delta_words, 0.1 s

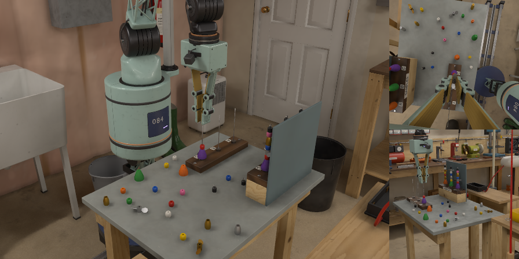R 29 501 1153, 0 100 0, -73 0 69, 12. Camera 682, 0 43 90, 100 -1 0

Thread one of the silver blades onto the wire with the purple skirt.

R down 12 tipaway 0 close 3
